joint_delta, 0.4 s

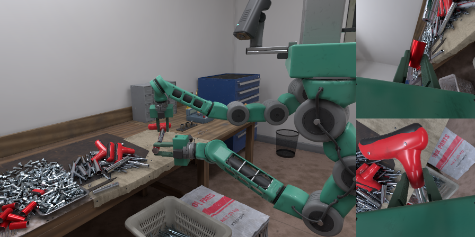R joints -18 54 21 41 100 155 15, 635 -82 158, 7 -20 -98, -94 -35 0, 33. L joints -16 -37 45 103 124 37 123, 555 169 169, 99 11 -3, -3 -2 -100, 26. Torso joints 76. Base. Camera 116 963 531, 37 -89 -26, -93 -38 -3

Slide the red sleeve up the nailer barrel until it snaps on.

R500502500500500500500467 L500501500499500500500474 B500500500
